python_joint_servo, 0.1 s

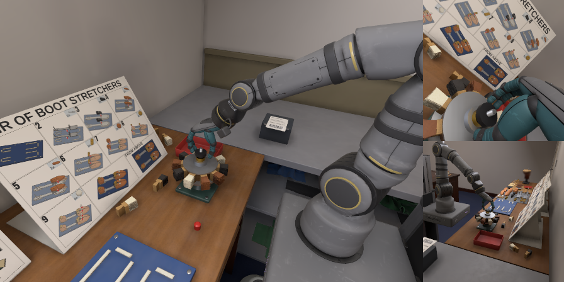R joints 29 -15 19 136 12 21 -9, 413 -42 130, 0 0 -100, 98 -18 0, 42, tips 12 12 104, 20 66 105, 6 67 105. Torso joints 473. Base. Camera 209 430 486, 30 -80 -53, -92 -38 6
arm.servo_j([0.514, -0.261, 0.336, 2.380, 0.209, 0.372, -0.153])
arm.gripper.move(0.042)
arm.move_thumb(0.012, 0.012, 0.104)
arm.move_index(0.020, 0.066, 0.105)
arm.move_middle(0.006, 0.067, 0.105)
torso.move(0.473)
base.move(0.000, 0.000, 0.000)

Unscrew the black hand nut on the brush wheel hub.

arm.servo_j([1.011, -0.361, 0.941, 2.337, -0.125, 0.478, 0.697])
